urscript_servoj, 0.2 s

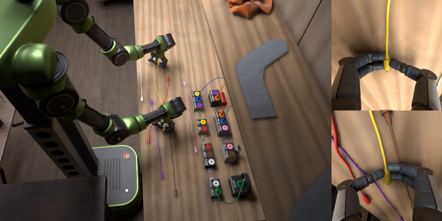R joints -27 15 68 26 -112 48, 434 2 -2, 1 -5 -100, 96 -28 2, 6, tips 0 -12 126, 12 8 129, -12 13 129. L joints 30 19 63 -31 -106 -49, 444 499 -2, 4 4 -100, -95 31 -2, 6, tips 0 13 126, 12 -11 129, -12 -11 130. Torso joints 752. Base. Camera 373 -755 1284, 5 57 -82, 100 -10 0
servoj([-0.4728, 0.2660, 1.1822, 0.4481, -1.9594, 0.8366]) # right
rq_move(244) # right
set_thumb([0.000, -0.012, 0.126]) # right
set_index([0.012, 0.008, 0.129]) # right
set_middle([-0.012, 0.013, 0.129]) # right
servoj([0.5284, 0.3230, 1.1019, -0.5365, -1.8414, -0.8581]) # left
rq_move(242) # left
set_thumb([0.000, 0.013, 0.126]) # left
set_index([0.012, -0.011, 0.129]) # left
set_middle([-0.012, -0.011, 0.130]) # left
set_torso([0.752])
set_base([0.000, 0.000, 0.0000])

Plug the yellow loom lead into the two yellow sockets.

servoj([-0.4828, 0.2549, 1.2064, 0.4374, -1.9581, 0.8502]) # right
rq_move(255) # right
set_thumb([0.000, 0.007, 0.112]) # right
set_index([0.012, -0.008, 0.118]) # right
set_middle([-0.012, -0.004, 0.119]) # right
servoj([0.5330, 0.3077, 1.1330, -0.5286, -1.8407, -0.8648]) # left
rq_move(255) # left
set_thumb([0.000, -0.006, 0.113]) # left
set_index([0.012, 0.005, 0.120]) # left
set_middle([-0.012, 0.007, 0.119]) # left
set_base([0.000, 0.000, -0.0002])
